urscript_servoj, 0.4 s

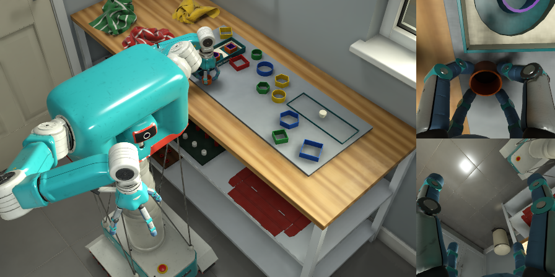R joints 108 66 -70 96 -64 105 148, 431 -241 387, 0 0 -100, 0 100 0, 126, tips 0 -73 123, 72 0 123, 0 72 123, -72 0 123. L joints -62 -2 69 132 -119 101 71, -140 513 38, 0 0 -100, -66 75 0, 44, tips 0 29 123, 29 0 123, 0 -29 123, -29 0 123. Torso joints 416. Base. Camera 1082 -559 1459, -50 44 -75, 67 74 -2
servoj([1.8888, 1.1585, -1.2301, 1.6800, -1.1104, 1.8400, 2.5808]) # right
rq_move(0) # right
set_thumb([0.000, -0.073, 0.123]) # right
set_index([0.072, 0.000, 0.123]) # right
set_middle([0.000, 0.072, 0.123]) # right
set_ring([-0.072, 0.000, 0.123]) # right
servoj([-1.0899, -0.0269, 1.2112, 2.2974, -2.0711, 1.7687, 1.2362]) # left
rq_move(166) # left
set_thumb([0.000, 0.029, 0.123]) # left
set_index([0.029, 0.000, 0.123]) # left
set_middle([0.000, -0.029, 0.123]) # left
set_ring([-0.029, 0.000, 0.123]) # left
set_torso([0.416])
set_base([0.000, 0.000, 0.0000])

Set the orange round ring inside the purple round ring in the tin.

rq_move(209) # left
set_thumb([0.000, 0.017, 0.119]) # left
set_index([0.013, 0.000, 0.117]) # left
set_middle([0.000, -0.013, 0.117]) # left
set_ring([-0.013, 0.000, 0.117]) # left
set_base([0.000, 0.000, 0.0003])
